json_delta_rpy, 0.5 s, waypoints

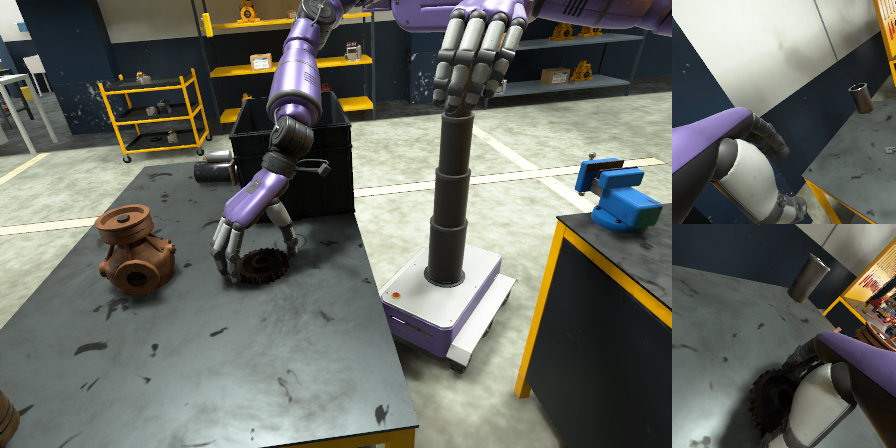R 1023 -83 948, 2 3 -100, 97 -26 1, 146, tips 26 -4 218, 37 168 220, 7 168 219, -22 169 213, -49 170 186. L 761 288 1348, 38 -6 -92, -90 -27 -35, 90, tips 27 -24 218, 37 -140 219, 7 -140 220, -22 -141 213, -48 -145 192. Camera 1525 625 1539, -65 -57 -50, -63 78 -7

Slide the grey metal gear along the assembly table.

{"right": {"position": {"x": 0.6, "y": 0.9, "z": 1.9}, "rotation": {"roll": -0.5, "pitch": -0.1, "yaw": -0.1}, "thumb": {"thumb_x": 0.1, "thumb_y": 0.8, "thumb_z": -0.2}, "index": {"index_x": 0.3, "index_y": 0.2, "index_z": 0.0}, "middle": {"middle_x": 0.1, "middle_y": 0.0, "middle_z": 0.1}, "ring": {"ring_x": 0.1, "ring_y": -0.8, "ring_z": 0.0}, "little": {"little_x": 0.6, "little_y": -0.6, "little_z": 0.0}}, "left": {"position": {"x": 0.0, "y": 0.1, "z": 0.4}, "thumb": {"thumb_x": 0.0, "thumb_y": 0.1, "thumb_z": 0.0}, "index": {"index_x": 0.0, "index_y": -0.1, "index_z": 0.0}, "middle": {"middle_x": 0.0, "middle_y": 0.1, "middle_z": 0.0}, "ring": {"ring_x": 0.0, "ring_y": -0.1, "ring_z": 0.0}, "little": {"little_x": 0.0, "little_y": 0.9, "little_z": -0.2}}}
